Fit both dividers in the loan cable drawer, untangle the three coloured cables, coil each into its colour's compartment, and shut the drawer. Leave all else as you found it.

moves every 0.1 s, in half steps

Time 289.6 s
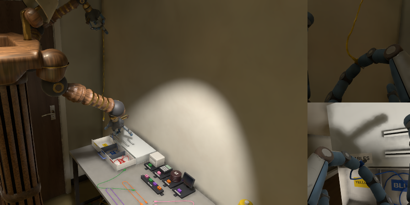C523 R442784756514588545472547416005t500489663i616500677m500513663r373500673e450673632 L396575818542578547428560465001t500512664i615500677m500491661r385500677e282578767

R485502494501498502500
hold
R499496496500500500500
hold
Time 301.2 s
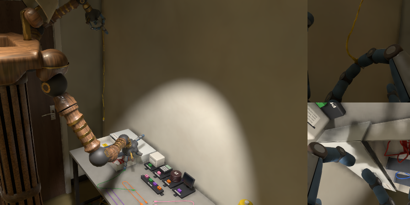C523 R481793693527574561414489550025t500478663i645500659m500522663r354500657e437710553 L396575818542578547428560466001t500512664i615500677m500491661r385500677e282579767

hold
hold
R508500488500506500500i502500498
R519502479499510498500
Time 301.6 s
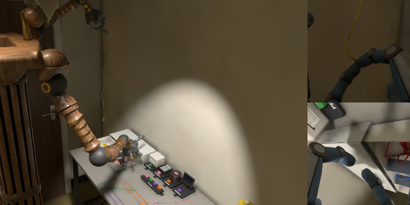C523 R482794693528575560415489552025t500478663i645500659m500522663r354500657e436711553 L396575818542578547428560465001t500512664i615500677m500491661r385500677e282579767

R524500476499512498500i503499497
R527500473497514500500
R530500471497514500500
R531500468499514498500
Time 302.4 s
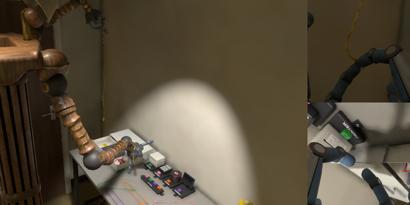C523 R496794679541577549429492570025t500478663i644500659m500522663r354500657e428715550 L396575818542578547428560465001t500512664i615500677m500491661r385500677e282579767

R529500454496520498500
R530500451496520498500
R529500449496520498500
R526500449496520498500
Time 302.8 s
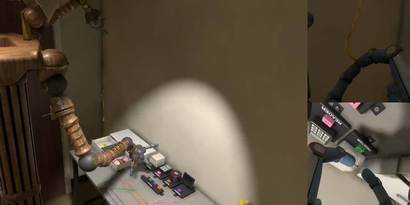C523 R503795669548578540441495580025t500478663i644500660m500522663r354500657e423717549 L396575818542578547428560465001t500512664i615500677m500491661r385500677e282579767

R523500448497520500500
R521498450499518498500
R519498449498518497500
R516498449496518498500
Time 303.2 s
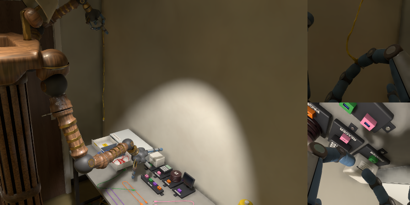C523 R509795657554578532453497588025t500478663i644500660m500522663r354500657e418719547 L396575818542578547428560466001t500512664i615500677m500491661r385500677e282579767

R514498450496518498500
R512500454499518498500
R509500457499516498500
R508498458496514498500
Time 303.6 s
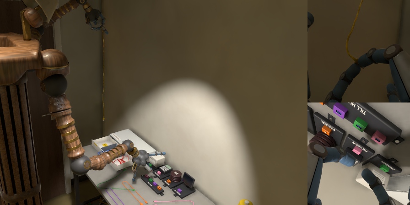C523 R512795647558578523465499594025t500478663i644500660m500522663r354500657e413720546 L396575818542578547428560465001t500512664i615500677m500491661r385500677e282579767

R507498464497512500500
R503498469499510498500
R502498480499506498500
R501496492
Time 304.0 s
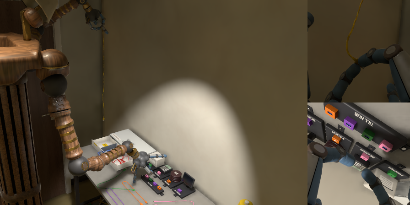C523 R513794641561577518472500596025t500478663i644500660m500522663r354500657e411721545 L396575818542578547428560466001t500512664i615500677m500491661r385500677e282579767

R499486496e498502507
R499472496
R499460496
R500454490
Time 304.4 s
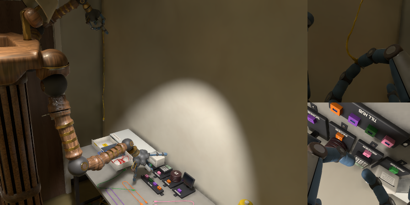C523 R513789641561578517472500596025t500478663i644500660m500522663r354500657e411720543 L396575818542578547428560465001t500512664i615500677m500491661r385500677e282579767

R502450473
R504448456
R504448448
R503454446e519476447
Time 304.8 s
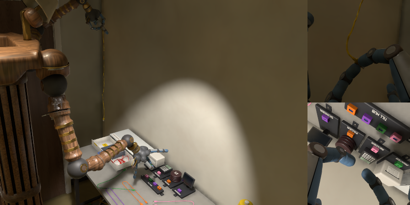C523 R514778633561577517472501596025t500478663i644500660m500522663r354500657e412717534 L396575818542578547428560466001t500512664i615500677m500491661r385500677e282579767

R504464456e532470447
R502476470e527478463
R500488484
hold
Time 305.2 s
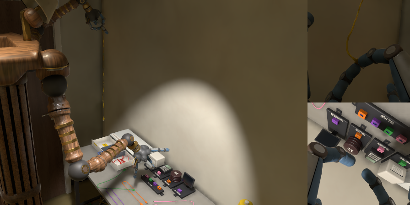C523 R515772626561578518472500596025t500478663i644500660m500522663r354500657e417713525 L396575818542578547428560465001t500512664i615500677m500491661r385500677e282579767

hold
hold
hold
hold
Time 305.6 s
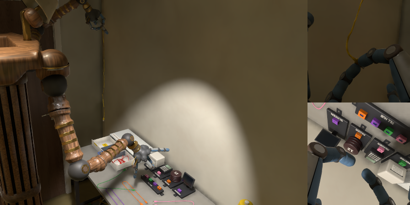C523 R515772626561578517472501596025t500478663i644500660m500522663r354500657e417713525 L396575818542578547428560465001t500512664i615500677m500491661r385500677e282579767

R492502512501494502500
R484504531501488504500
R476506553501482504500
R468508569501476504500
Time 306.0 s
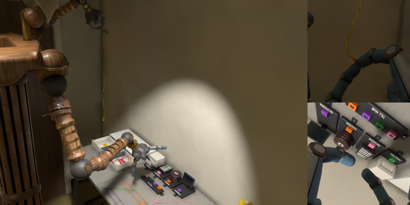C523 R510773636556579524461499592025t500478663i644500660m500522663r354500657e420712527 L396575818542578547428560466001t500512664i615500677m500491661r385500677e282579767

R461508580502472506500e527498524
R458510582505470506500e527498527
R458510585507470505500e531496529
R458510585505468503500e534494529
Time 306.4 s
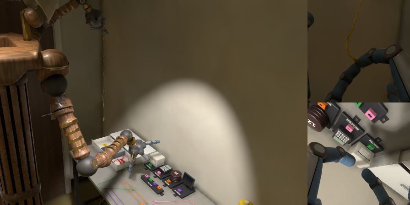C523 R500776656546580538442495581025t500478663i644500660m500522663r354500657e426712532 L396575818542578547428560465001t500512664i615500677m500491661r385500677e282579767

R458510585507468502500e535492531
R459512584508470501500
R459510584510470500500
R459510584509468498500
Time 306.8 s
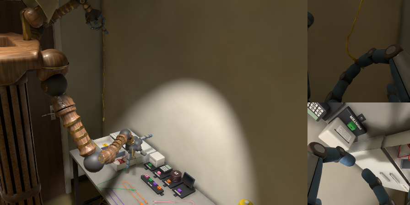C523 R491779676535578551424491565025t500478663i644500660m500522663r354500657e433710540 L396575818542578547428560465001t500512664i615500677m500491661r385500677e282579767

R460514581510470497500
R462520574510474497500
R473532552506484498500
R481540531504492499500
